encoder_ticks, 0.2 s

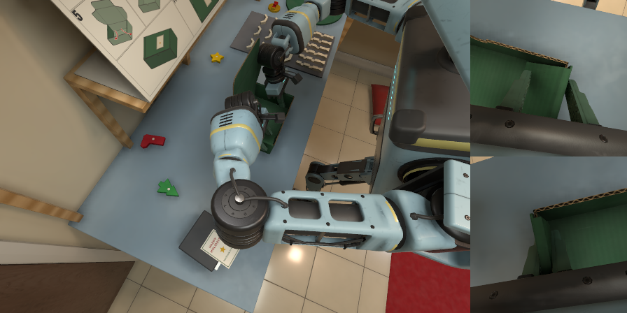R joints 103 36 -101 104 -80 85 -113, 375 -156 19, -43 1 -90, 3 100 0, 9. L joints 110 25 -105 100 -68 72 -112, 380 50 54, -43 -18 -88, -5 98 -18, 48. Torso joints 422. Base. Camera 369 444 726, 12 -40 -91, -93 -38 5
3221,2462,902,3229,1141,3010,766,9,3304,2333,859,3181,1278,2870,773,48,422,0,0,2048

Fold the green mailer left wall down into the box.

3209,2451,900,3200,1164,3023,739,8,3310,2263,836,3115,1292,2948,778,48,421,0,0,2048
